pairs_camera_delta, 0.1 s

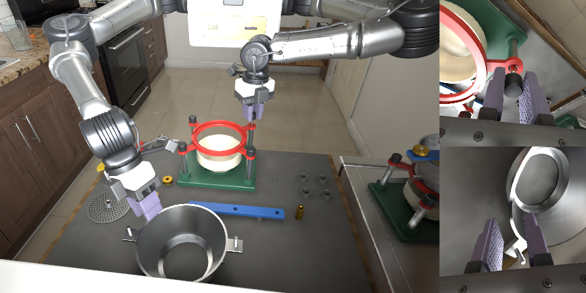R -148 126 538, 29 87 40, 75 5 -66, 28. L 93 -94 753, 0 79 61, 92 -24 31, 20. Base. Camera 549, 0 -79 -61

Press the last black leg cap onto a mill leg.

R: position x=+0 y=+0 z=-1 rotation rx=-0.1 ry=-0.1 rz=+0.0 | L: position x=+1 y=+0 z=+0 grip=-20
